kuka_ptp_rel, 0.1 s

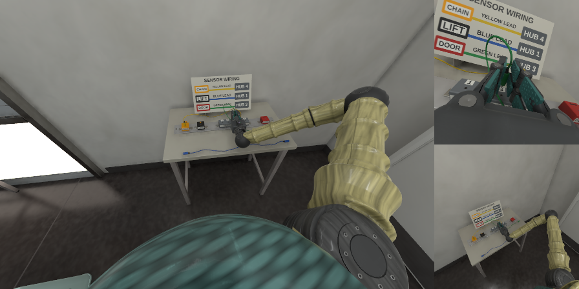R joints 102 66 41 118 -25 76 127, 777 -471 105, 95 -32 0, -32 -95 -1, 12. Torso joints 622. Base. Camera 122 -35 670, 61 -29 -74, -43 -90 0

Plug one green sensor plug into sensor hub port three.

GRIP(0.5)
